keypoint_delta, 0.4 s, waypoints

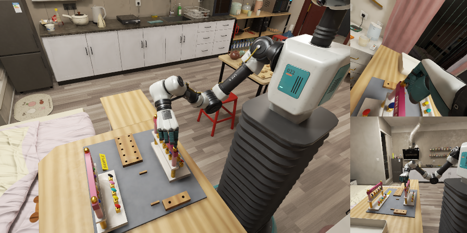R 23 572 549, 15 94 -31, 18 -34 -92, 0, tips 21 44 81, 17 50 125, 6 44 75, -10 40 66, -22 39 59. Base. Camera 801, 3 62 79, 100 -5 0

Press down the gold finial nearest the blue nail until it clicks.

R500516501502501502501501502t500501501i500500500m500500500r500500500l500500500 B500500500
